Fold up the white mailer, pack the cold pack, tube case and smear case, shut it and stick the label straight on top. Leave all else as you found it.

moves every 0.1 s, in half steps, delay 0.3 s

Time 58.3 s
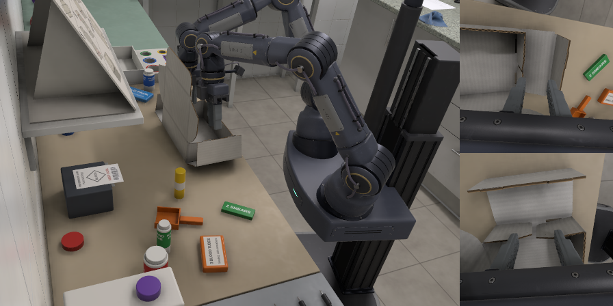C536 R487690572502600500592499540051e554599593 L512677520511596475540472413044e565599483

L521498423567498542540
L519512435562496538540
L506526462554496534500
L491536489548496528500
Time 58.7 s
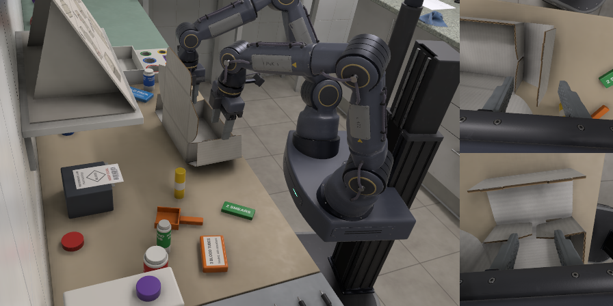C536 R487690572501600500592499540051e554599593 L516672505483596522540527413077e593590453

L481540508538496521500
L487526509522498512500
L495510503509500506500
L499500503
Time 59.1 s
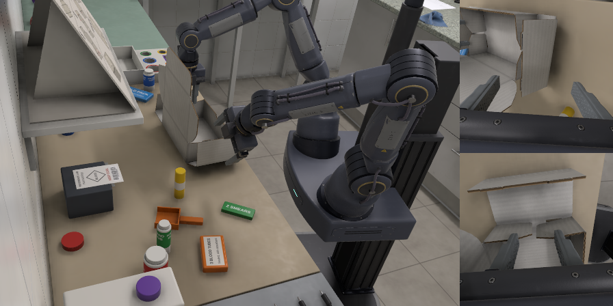C536 R487690572501600500592499540051e554599593 L516678499462575554532565431109e600592445

hold
hold
hold
hold
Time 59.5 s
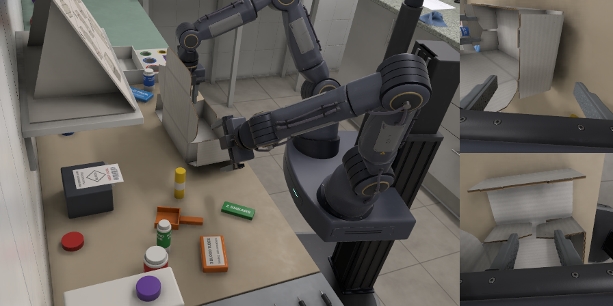C536 R487690572501600500592499540051e554599593 L515680500459570559530571436110e598592444

hold
L501498502
L501498504
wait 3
L489526524
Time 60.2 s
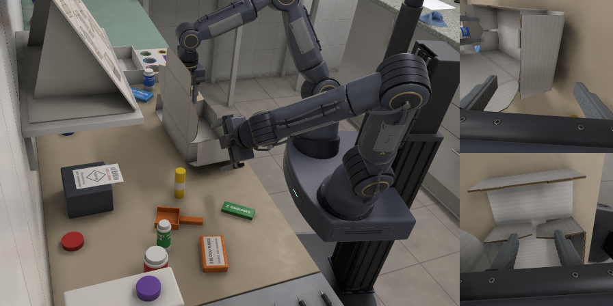C536 R487690572501600500592499540051e554599593 L515680500459570559530571436110e598592444

L479552548
L476562557
L479550548
L483518540501500502500
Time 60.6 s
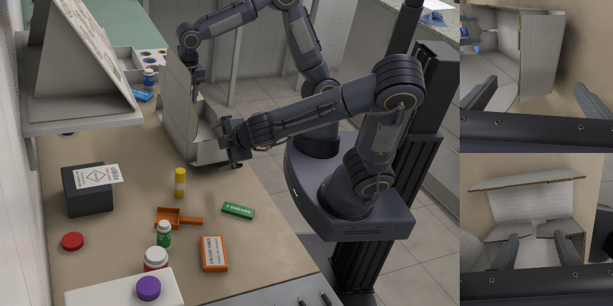C536 R487690572501600500592499540051e554599593 L513685505459570559530571436110e590594444

L486490533504500502500
L488466529511500505500
L487460531516502506500
L486460533523502509500
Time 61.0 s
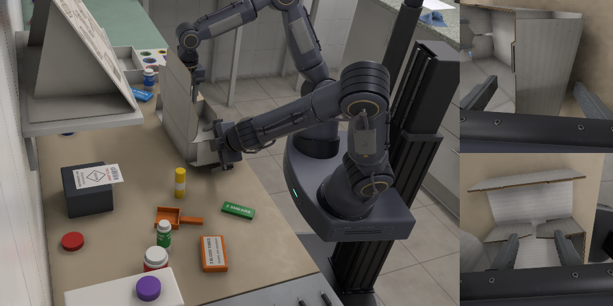C536 R487690572501600500592499540051e554599593 L509690513459569560529572437110e580598444

L486466533528504510495
L487472531528504510500
L486478529526504509480
L492490520517502508500
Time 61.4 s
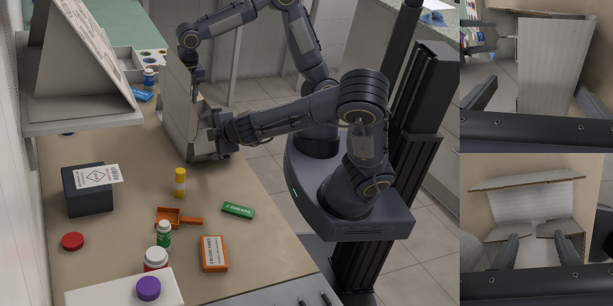C536 R487690572501600500592499540051e554599593 L506684519457559568525580446110e579600440

L498502508509500503482
L503512501499500498500
L503520501491500497493
L501520504481498493500
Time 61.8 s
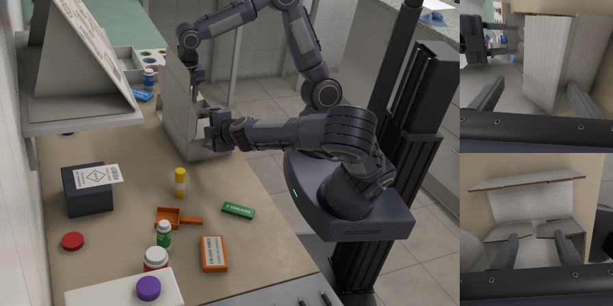C536 R487690573501600501592499540051e554599593 L504681523455546577520589458077e572614426

L500518507474496491500
L498510508469496489495e522422615
L497510507469496489500e522438613
L496510508468496488500e520452609
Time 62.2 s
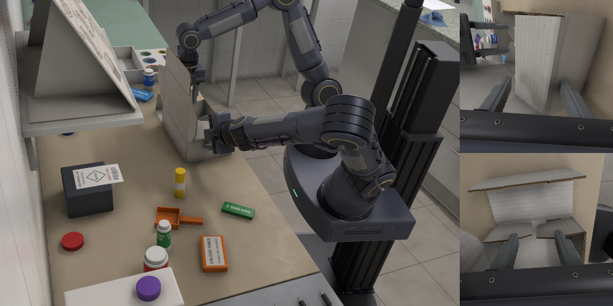C536 R487690572501600500592499540051e554599593 L504685524457557570524582448070e573605438

L497512507466496489500e514464601
L497516507463496488500e512474605
L497522507458496484491
L498526504451496480500
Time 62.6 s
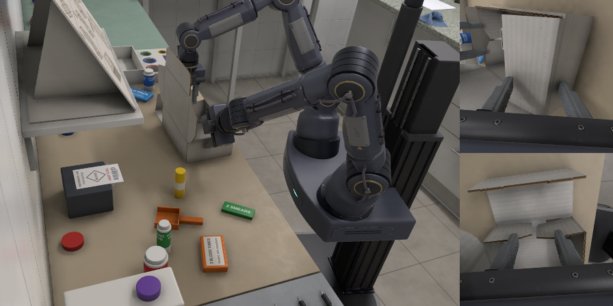C536 R487690572501600500592499540051e554599593 L504687525461575554532566432065e577594460

L497528507441498479485
L500530500438498483500
L501528497442496493490
L505528489453496505486
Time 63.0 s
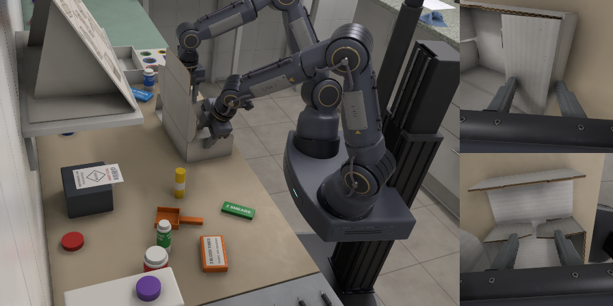C536 R487690573501600501592499540052e554599593 L504692525472593523540533414045e578592486

L507530488463496517490
R504508499 L507530488475498524490
R504500499 L507528486482498527491
R504496499 L507532486488500522500
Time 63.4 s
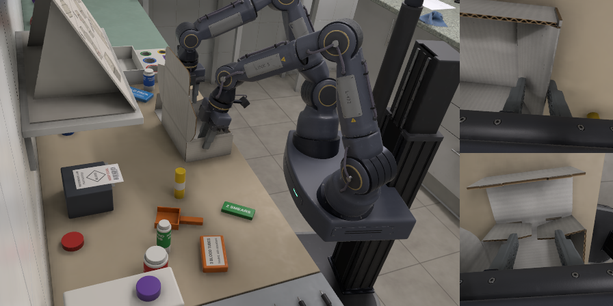C536 R487690573501600501592499540052e554599593 L504697523471595488542502409027e582597507

L506534487491500516492
L504526488497500509500
L506520491499500503491
L504514492
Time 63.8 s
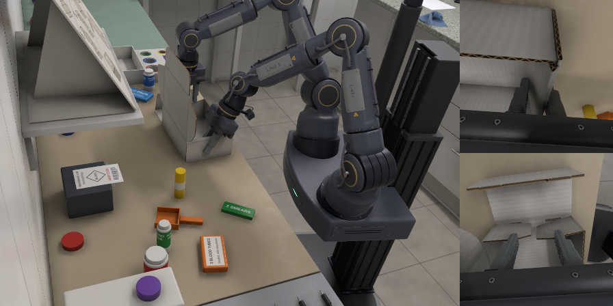C536 R487690573502600500592498540051e554599593 L505701521456587479542499409017e590600519

hold
L502516496
L502524496499500498497
L502528496
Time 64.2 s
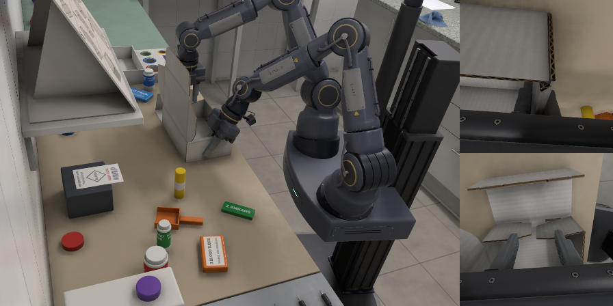C536 R487690573502600500592498540051e554599593 L505702521454586479542500409011e590601520

L503530498
L503530498
hold
hold
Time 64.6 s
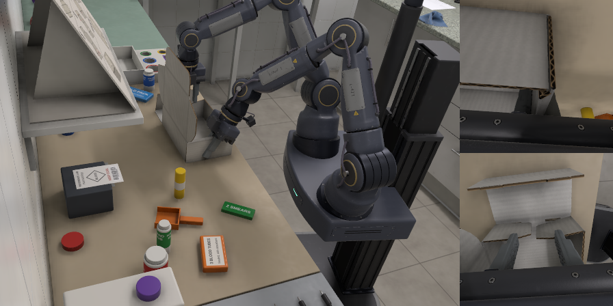C536 R487689573502600500592498540051e554599593 L505703520455587478542499409010e590601521

L501526497499500503500
hold
hold
R497500499
